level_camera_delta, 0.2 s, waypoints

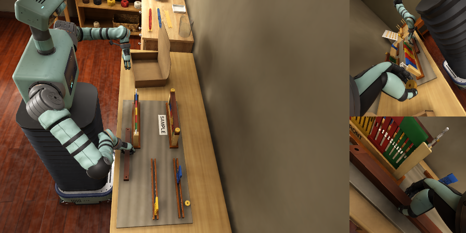R -100 1223 672, 0 100 0, 99 0 10, 23, tips 13 23 104, 20 59 105, 5 59 105. L -164 1028 1182, 0 100 0, -43 0 90, 20, tips 13 -23 104, 20 -55 105, 5 -55 104. Base. Camera 2058, 11 78 62, 99 -14 0

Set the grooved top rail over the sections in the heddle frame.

R500486500500500500484t503527489i498485496m500485495 L500500500500500500485t500484495i499507498m500507498 B500500500
